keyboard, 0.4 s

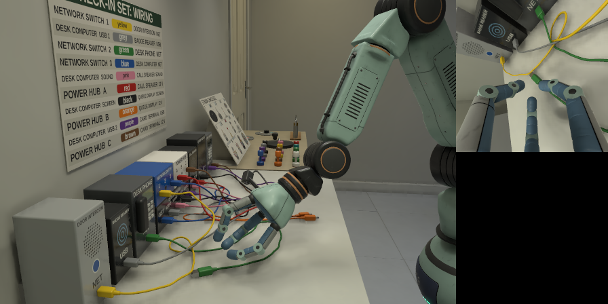R -6 325 643, -78 59 -22, 57 81 16, 27, tips 0 -22 146, 19 11 146, -19 11 146. Base. Camera 381, 0 22 98, 100 1 0

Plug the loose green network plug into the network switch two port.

> a19 f20 s6 e1
